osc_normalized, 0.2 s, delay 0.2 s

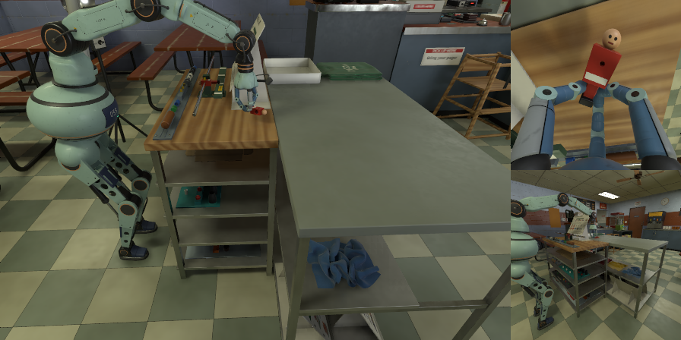R 658 -118 881, 1 0 -100, -69 -73 -1, 10, tips 0 -23 146, 10 5 142, -1 5 144. Base. Camera 645 -1222 1332, 3 83 -56, 100 -4 0

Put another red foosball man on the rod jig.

[-0.083, -0.105, 0.048, -0.012, 0.007, 0.434, 1.00, 0.000, 0.000, 0.000, 0.000, 0.000, 0.000, 0.000, 0.000, 0.000, 0.000, 0.000, 0.000]
